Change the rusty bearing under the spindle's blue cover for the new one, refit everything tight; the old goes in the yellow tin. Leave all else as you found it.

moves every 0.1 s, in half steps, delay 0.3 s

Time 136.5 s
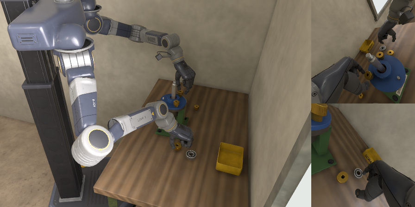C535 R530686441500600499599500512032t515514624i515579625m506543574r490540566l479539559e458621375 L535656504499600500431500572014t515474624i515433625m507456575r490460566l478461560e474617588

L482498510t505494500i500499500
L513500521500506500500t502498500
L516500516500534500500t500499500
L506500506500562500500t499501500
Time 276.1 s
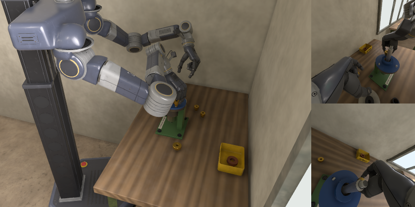C535 R526655482500600499581499441010t515528624i515562626m507545563r490543556l478542551e504612421 L539647532465587466431500573038t515490625i515417625m506457574r490460566l479460559e470629584

hold
hold
hold
hold
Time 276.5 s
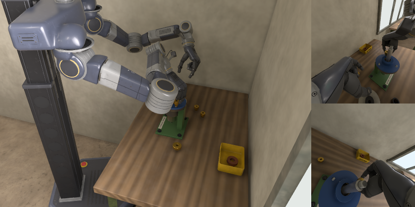C535 R526655482501600499581499441010t515528624i515562626m507545563r490543556l478542551e504610421 L539647532464587466431500573038t515490625i515417625m506457574r490460566l479460559e470629584

hold
Rt501513497i502487496
R496500499500492500500t501505499i501495499e502486493
R497500499500452500500t500499500i500501500e496470455
R497500499501410502500t500498500i500502500
R496500499503392501500t500497500i500503500e463462390
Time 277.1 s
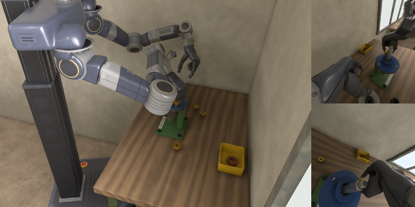C535 R526655482500600500581499441010t515528624i515562626m507545563r490543556l478542551e504610421 L539647532465587466431500573038t515490625i515417625m506457574r490460566l479460559e470629584

R494498502502396499500t500496500i500503500
R488498516502434499500
R486498528502476499500t499500500
R478500509
